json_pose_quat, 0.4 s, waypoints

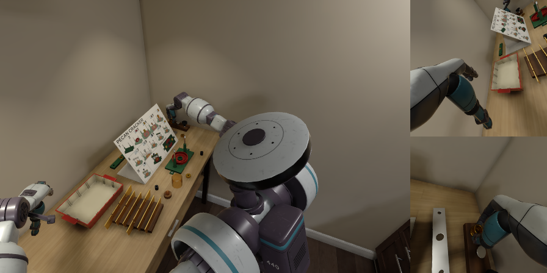R 1028 -470 49, 0 0 -100, 98 -20 0, 13, tips 22 35 153, 24 81 155, 9 55 84. L 640 448 281, 27 13 -95, -80 59 -15, 119, tips 21 14 152, 30 -130 154, 6 -130 154. Base. Camera -61 406 1011, 51 -59 -63, -73 -68 6
{"right": {"position": [1.028, -0.470, 0.049], "rotation": [0.001, 0.775, 0.632, -0.001], "gripper": 0.013, "thumb": [0.022, 0.035, 0.153], "index": [0.024, 0.081, 0.155], "middle": [0.009, 0.055, 0.084]}, "left": {"position": [0.640, 0.448, 0.281], "rotation": [0.151, -0.454, 0.878, -0.006], "gripper": 0.119, "thumb": [0.021, 0.014, 0.152], "index": [0.030, -0.130, 0.154], "middle": [0.006, -0.130, 0.154]}, "base": [0.000, 0.000, 0.000]}

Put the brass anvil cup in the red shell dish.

{"right": {"position": [1.023, -0.466, 0.082], "gripper": 0.000, "thumb": [0.022, 0.040, 0.152], "index": [0.024, 0.076, 0.154], "middle": [0.009, 0.056, 0.080]}, "left": {"thumb": [0.021, 0.013, 0.152]}}
